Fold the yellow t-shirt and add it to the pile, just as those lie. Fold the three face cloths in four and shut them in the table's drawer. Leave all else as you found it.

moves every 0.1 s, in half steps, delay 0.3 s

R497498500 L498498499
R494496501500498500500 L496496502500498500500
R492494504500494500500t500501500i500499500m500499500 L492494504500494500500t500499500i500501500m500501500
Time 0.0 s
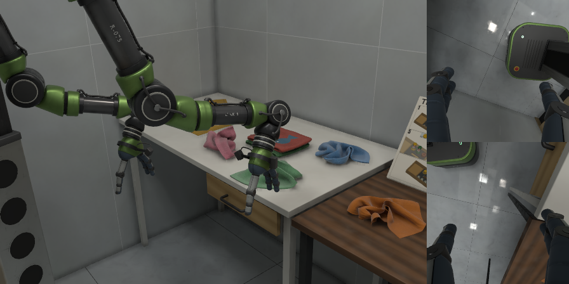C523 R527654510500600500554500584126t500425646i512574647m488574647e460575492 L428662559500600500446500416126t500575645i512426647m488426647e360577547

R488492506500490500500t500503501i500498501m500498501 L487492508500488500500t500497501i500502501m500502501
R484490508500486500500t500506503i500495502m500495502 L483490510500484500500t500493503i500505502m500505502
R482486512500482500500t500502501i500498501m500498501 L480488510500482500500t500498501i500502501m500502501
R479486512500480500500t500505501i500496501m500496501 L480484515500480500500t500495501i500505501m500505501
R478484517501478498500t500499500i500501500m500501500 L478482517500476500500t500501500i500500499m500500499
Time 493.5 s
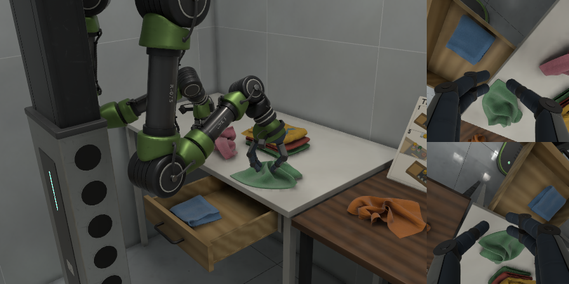C523 R532638527493599513404490527025t500478646i512520647m488520646e465607464 L488642592509599497536500593025t500521645i512479646m488480646e394609565

R513506523499482494500 L520514490503512500500
R517508531501476493500 L526520490503516500500
R522510537499470492500 L531526489503522500500
R524510541500468490500 L537528488503524500500
R525510543500466490500 L540528485504524498500
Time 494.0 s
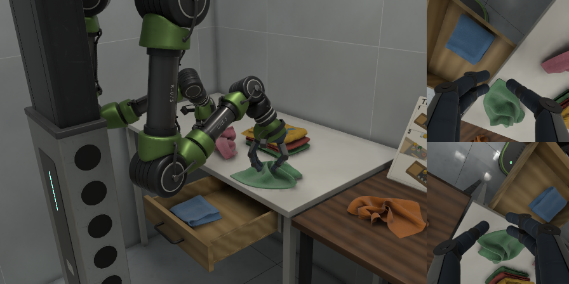C523 R533639529494599512403492521025t500478646i512520647m488520646e466608464 L490643591509600497539499592025t500521645i512479646m488480646e395609565

R525512543500466490500 L540528485504524498500
R525512543500466490500 L538530484503526500500
R525512543500466490500 L540530485503526500500
R525510543500466490500 L538530487503526500500
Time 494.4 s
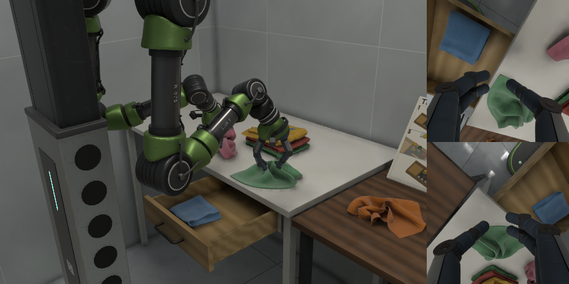C523 R538641537497599511400497502025t500478646i512520647m488520646e469609467 L496648589509600497552498585025t500521645i512479646m488480646e398609566

R525510543500466490500 L538528487504524498500
R524510541501468488500 L535526487504522498500
R520510536500472490500 L531524486503520500500
R516508528501476493500 L524518488501518498500
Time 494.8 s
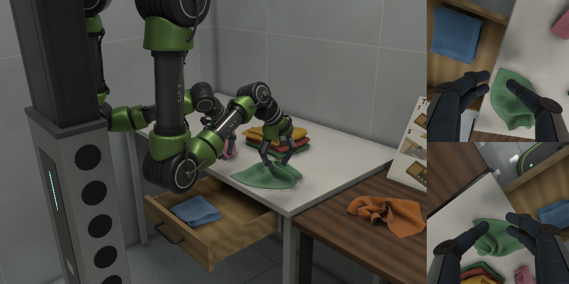C523 R543643545501600510402503480025t500478646i512520647m488520646e472609471 L504654586508600498565496576025t500521645i512479646m488480646e403610567

R511504521499482494500 L519514492501514498500
hold
R501498506501496498500
hold
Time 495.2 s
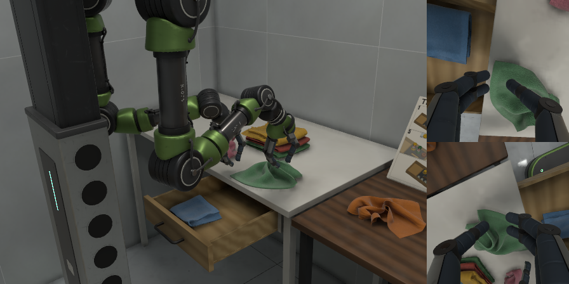C523 R547645552505599510408509462025t500478646i512520647m488520646e475610474 L510659584508600499575495566025t500521645i512479646m488480646e407610567

hold
hold
R498500499
hold
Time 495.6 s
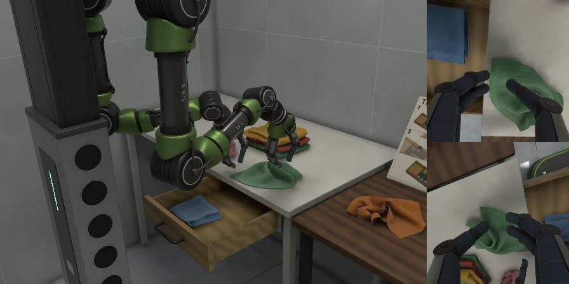C523 R548645553506599510410510458025t500478646i512520647m488520646e475610475 L511660584509600499577494564025t500521645i512479646m488480646e407610567

R500500497
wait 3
L500506500
L502512501500500503500t500501500m500499500
L502522504500498503500
